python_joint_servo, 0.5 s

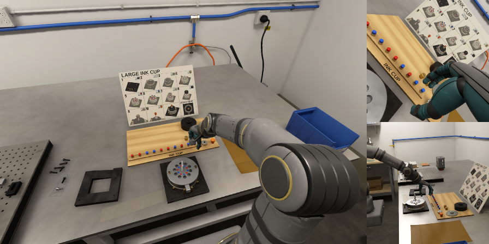R joints 81 11 73 120 2 21 -20, 483 -46 126, 0 0 -100, 99 11 0, 44, tips 13 12 105, 20 68 106, 5 70 105. Torso joints 579. Base. Camera 21 136 660, 73 -21 -65, -27 -96 0
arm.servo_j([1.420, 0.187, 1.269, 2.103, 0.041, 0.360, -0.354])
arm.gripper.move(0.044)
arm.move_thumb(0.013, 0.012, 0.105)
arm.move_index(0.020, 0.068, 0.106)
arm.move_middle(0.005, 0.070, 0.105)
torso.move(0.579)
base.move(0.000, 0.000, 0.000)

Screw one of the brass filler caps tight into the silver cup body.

arm.servo_j([1.051, 0.771, 1.028, 1.609, -0.284, 0.604, -0.670])
arm.gripper.move(0.026)
arm.move_thumb(0.013, 0.020, 0.104)
arm.move_index(0.020, 0.058, 0.105)
arm.move_middle(0.005, 0.060, 0.105)
